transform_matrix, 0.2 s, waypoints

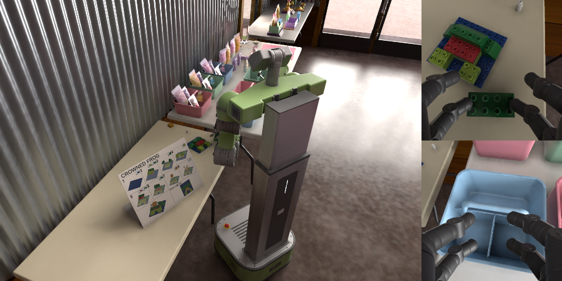R 541 -353 226, 45 47 -76, 72 -69 0, 36, tips 18 -26 147, 18 26 147, -18 26 147, -18 -26 147. L 446 33 85, 44 40 -80, 68 -74 0, 75, tips 18 46 147, 18 -45 147, -18 -32 147, -18 31 147. Base. Camera -924 959 1279, 67 -43 -60, -54 -84 1
right matrix: 0.528 0.723 0.445 0.541 0.551 -0.691 0.468 -0.353 0.646 -0.002 -0.763 0.226; gripper: 0.036; thumb: 0.018 -0.026 0.147; index: 0.018 0.026 0.147; middle: -0.018 0.026 0.147; ring: -0.018 -0.026 0.147
left matrix: 0.590 0.675 0.443 0.446 0.542 -0.738 0.402 0.033 0.598 0.003 -0.801 0.085; gripper: 0.075; thumb: 0.018 0.046 0.147; index: 0.018 -0.045 0.147; middle: -0.018 -0.032 0.147; ring: -0.018 0.031 0.147
base: 0.000 0.000 0.000

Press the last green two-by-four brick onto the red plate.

right matrix: 0.529 0.722 0.445 0.541 0.551 -0.691 0.467 -0.353 0.646 -0.002 -0.764 0.225; gripper: 0.037; ring: -0.018 -0.027 0.147
left matrix: 0.664 0.559 0.497 0.457 0.448 -0.829 0.333 0.068 0.598 0.001 -0.801 0.099; thumb: 0.018 0.045 0.147; index: 0.018 -0.046 0.147; middle: -0.018 -0.016 0.143; ring: -0.018 0.016 0.143
